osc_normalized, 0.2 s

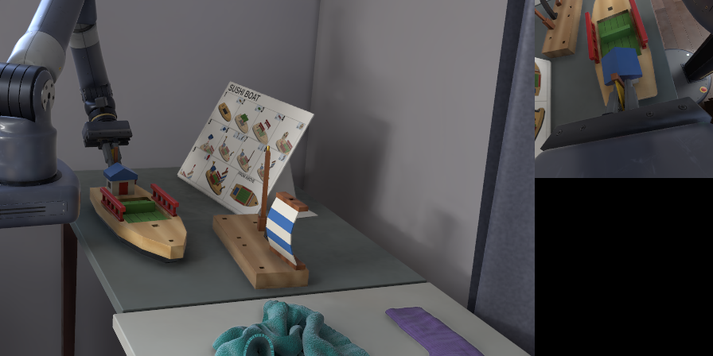R 323 221 102, 3 -73 -68, -100 -4 0, 7. Base. Camera -252 -1737 689, 43 86 -28, 90 -43 8

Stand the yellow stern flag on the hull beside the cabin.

[0.000, 0.000, 0.000, 0.007, -0.004, -0.001, 0.61, 0.000, 0.000, 0.000]
